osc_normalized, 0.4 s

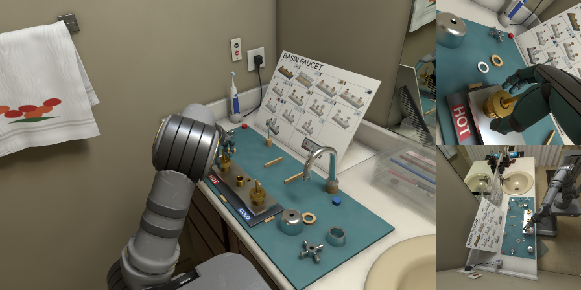R 405 -346 74, 0 0 -100, 53 -85 0, 51, tips 8 7 104, 22 69 105, 5 72 106. Base. Camera -302 -14 630, 77 -35 -54, -47 -87 -11

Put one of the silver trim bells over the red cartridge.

[0.014, 0.002, 0.111, 0.000, 0.000, 0.000, -0.64, 0.011, -0.038, 0.001, -0.009, 0.050, 0.000, 0.000, 0.032, -0.005, 0.000, 0.000, 0.000]
